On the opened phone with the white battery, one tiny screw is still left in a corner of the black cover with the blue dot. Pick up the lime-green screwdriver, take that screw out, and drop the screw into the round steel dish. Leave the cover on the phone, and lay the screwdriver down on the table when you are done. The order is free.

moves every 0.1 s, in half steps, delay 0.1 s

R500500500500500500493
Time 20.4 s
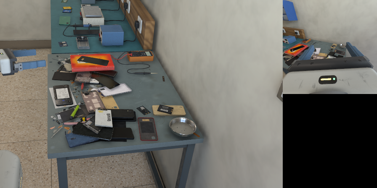C533 R427632494587507550550487414110e394551415

R504506502495502504500
R509516506486508508486
R517528510473512515500
R522542513464514522489
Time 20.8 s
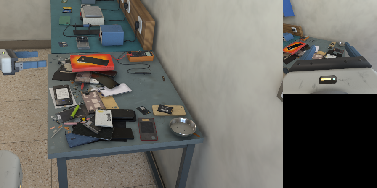C533 R428634494588514546548483414096e394551416

R525550517460512530500
R527556520457510536493
R525558521456506542500
R523562521460500547493
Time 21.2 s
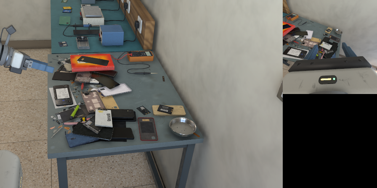C533 R434645498584546529546468418082e397552418

R520564520465494551500
R519566523472486553493
R517568527480480554500
R516570528488474554493
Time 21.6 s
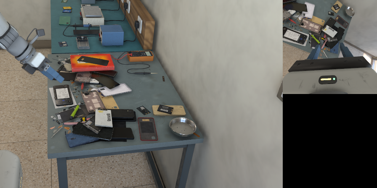C533 R438659504559579519564470429068e404553421

R518576534500466547500
R519586539514458539493
R521592542525454527500
R521596542532454513500
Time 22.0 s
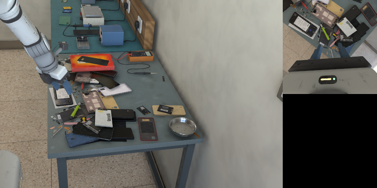C533 R442676512524591533586495450054e414556428

R512594536535456507493
R504586529534462502500
R504568522530472497493
R501550512522480493500
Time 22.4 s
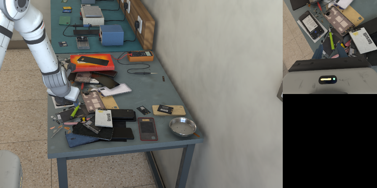C533 R446695520508580559597507477043e425566440

R498532504515488494500
hold
R497504500502498499500
hold
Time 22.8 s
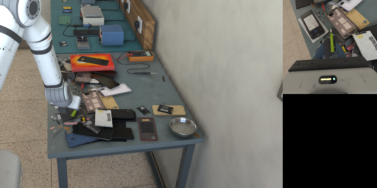C533 R446700521507574567599505485040e429572447

R500500500
hold
hold
R504504505500500500491
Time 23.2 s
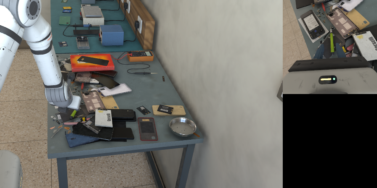C533 R446700521506574567599505485040e429572447

R510508510
R513514515
R513516515499500498500
R509516508
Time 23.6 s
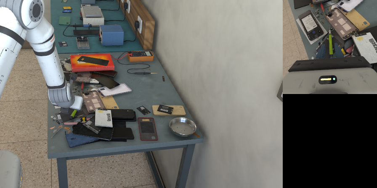C533 R448703524506574567599505485031e431574448

R505514504499502498500
R503508500
hold
hold
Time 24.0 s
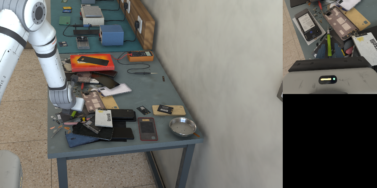C533 R449705525508575566599504484031e431577451

hold
R500502500
R500506500
R500506500
R500506500
R500506500
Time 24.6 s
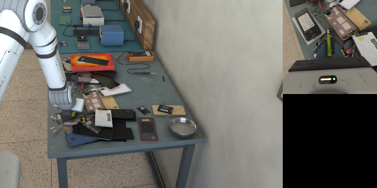C533 R449706525508575566599504484031e432577451

R500508500
R500506500
R500506500
R500506500
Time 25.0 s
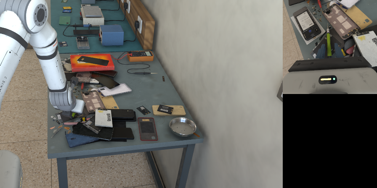C533 R449707525508575566599504484031e432579452

R500506500
R499506498
R499506498
R500508500
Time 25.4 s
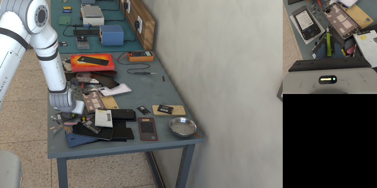C533 R449709525508574566599504484031e432580453

R500508500
R500500500
hold
hold
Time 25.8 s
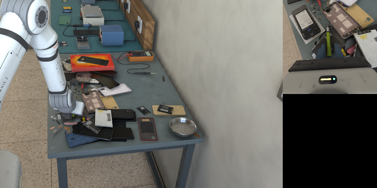C533 R449709525508574566599503484031e432580453

hold
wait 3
R500498500500500500497
hold
hold
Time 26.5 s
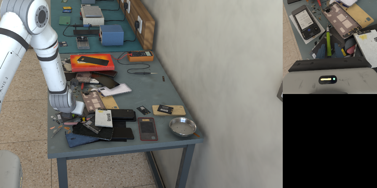C533 R449709525508574566599504484029e432580453

R500500500500500500497
hold
R500500500500500500497
hold
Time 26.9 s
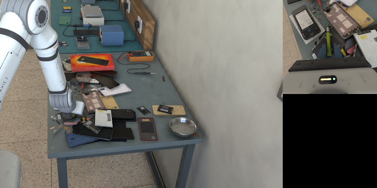C533 R449709525508574566599504484022e432580453

R500500500500500500497
hold
R500500500500500500497
hold
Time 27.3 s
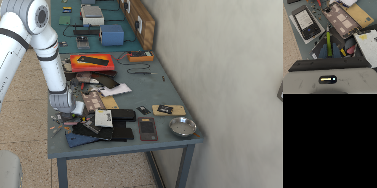C533 R449709525508575566599504484016e432580453

R500498500500500500497
hold
R500500500500500500497
hold
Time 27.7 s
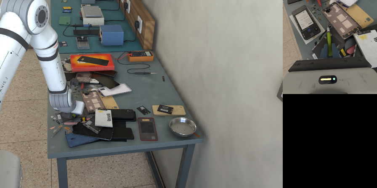C533 R449709525508574566599504484013e432580453

hold
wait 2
R500494500
R499486498498500501500
R494476499496508508500
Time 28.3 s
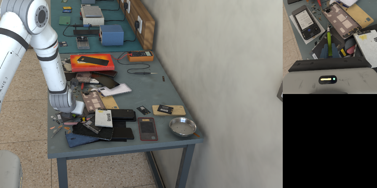C533 R449709525508575566599504484012e432580453

R489470498492516516500
R482464499484526519500
R478458497480534520500
R474458495477540517500
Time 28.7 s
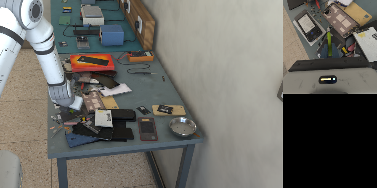C533 R447703524507579560596512473012e429574449

R477466492478542514500
R476474495478544511500
R478480497479544508500
R478486501481544501500
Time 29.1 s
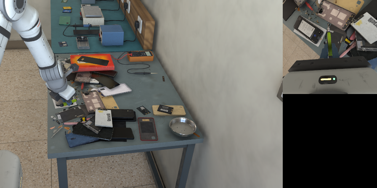C533 R441695523513589544581516443012e421568445

R479496505482544496500
R482508509486544488500
R481520511490544480500
R482532513499538471500
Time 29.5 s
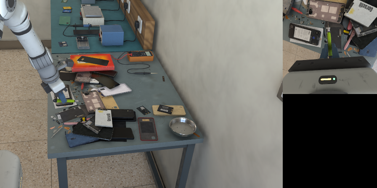C533 R437695524526593525558506419012e414571448

R484542512504532465500
R488542511511526464500
R492540509516518468500
R495530506515512477500
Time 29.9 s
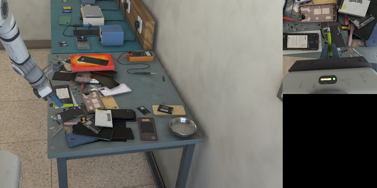C533 R433703526552584517536497407012e404581459

R498522504511506484500
R498512501506502491500
hold
R500500500
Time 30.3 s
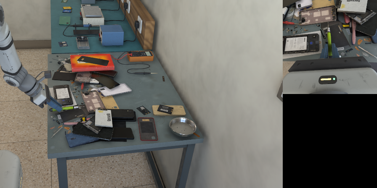C533 R432708527563575520530500405012e399588464

hold
hold
hold
R497500500
R493500500
